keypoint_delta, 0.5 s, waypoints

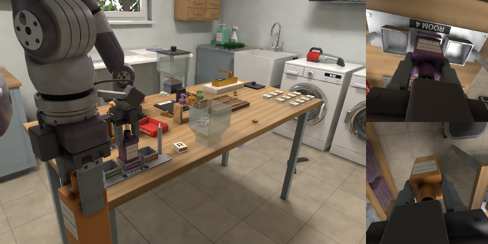R -136 249 302, 0 100 1, -73 0 68, 50. L -170 413 773, 1 100 0, -75 1 -67, 50. Base. Camera 521, 1 40 92, 100 -3 0

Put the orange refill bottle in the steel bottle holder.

R500500500495499503503499496 L500500500490500491509500509 B500500500
